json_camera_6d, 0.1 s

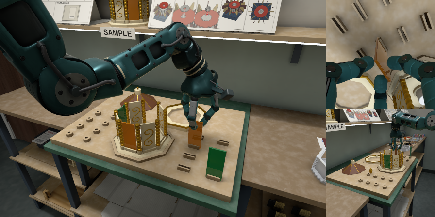R 96 37 596, 1 87 49, -99 6 -9, 22, tips 0 -19 153, 17 10 152, -17 10 152. Base. Camera 1242, -1 -87 -49
{"arm": {"position": [0.096, 0.037, 0.596], "rotation": [0.113, 0.485, -0.867, -0.994, 0.065, -0.093], "gripper": 0.022, "thumb": [0.000, -0.019, 0.153], "index": [0.017, 0.010, 0.152], "middle": [-0.017, 0.010, 0.152]}, "base": [0.000, 0.000, 0.000]}

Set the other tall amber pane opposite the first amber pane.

{"arm": {"position": [0.096, 0.037, 0.596], "rotation": [0.113, 0.485, -0.867, -0.994, 0.066, -0.093], "gripper": 0.021, "thumb": [0.000, -0.018, 0.153], "index": [0.016, 0.009, 0.152], "middle": [-0.016, 0.009, 0.152]}, "base": [0.000, 0.000, 0.000]}
